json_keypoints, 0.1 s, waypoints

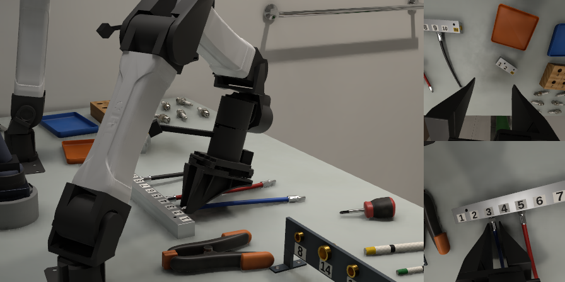R 281 -96 821, -30 -13 -95, -8 99 -11, 19. L 311 242 955, 0 2 -100, 4 100 2, 75. Camera -97 -1124 1278, 36 88 -30, 93 -37 2
{"right": {"points": [316.4, -80.1, 934.6, 282.1, -115.0, 823.3, 279.1, -76.1, 819.0]}, "left": {"points": [311.7, 240.1, 1075.3, 313.2, 289.4, 956.1, 309.7, 194.5, 954.6]}}

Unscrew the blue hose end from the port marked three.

{"right": {"points": [315.8, -76.9, 932.4, 281.1, -106.1, 820.9, 279.1, -85.6, 818.0]}, "left": {"points": [311.7, 240.3, 1075.3, 313.3, 289.6, 956.0, 309.8, 194.7, 954.6]}}
